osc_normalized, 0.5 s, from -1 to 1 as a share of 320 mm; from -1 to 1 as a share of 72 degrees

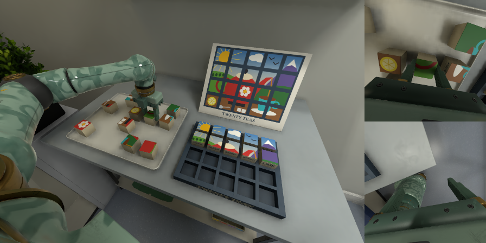R 350 -291 79, 0 0 -100, 0 -100 0, 110. L 511 379 40, 0 0 -100, 11 -99 0, 44. Base. Head 30 45. Camera 192 41 451, 61 35 -71, 50 -87 0

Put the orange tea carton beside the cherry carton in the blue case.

[0.000, 0.000, 0.000, 0.000, 0.000, 0.000, -1.00, 0.000, 0.002, 0.042, 0.000, 0.000, -0.003, 0.28, 0.000, 0.000, 0.000, 0.000, 0.000]
